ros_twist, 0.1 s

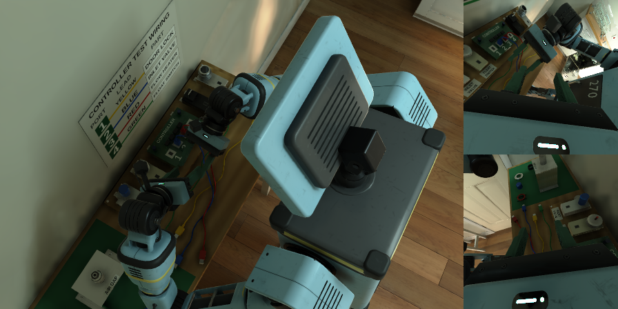R 401 62 175, 5 81 -59, 100 -7 -1, 55. L 373 118 305, 1 -81 -58, -82 -34 46, 56. Base. Camera 73 425 1421, 19 -34 -92, -87 -50 1

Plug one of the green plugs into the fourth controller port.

right_twist: {linear: {x: 0.031, y: 0.260, z: -0.070}, angular: {x: -0.02, y: 0.00, z: 0.31}}
right_gripper: {position: 0.055}
left_twist: {linear: {x: -0.086, y: 0.080, z: 0.106}, angular: {x: -0.13, y: -1.07, z: -0.75}}
left_gripper: {position: 0.056}
cmd_vel: {linear: {x: 0.000, y: 0.000}, angular: {z: 0.00}}
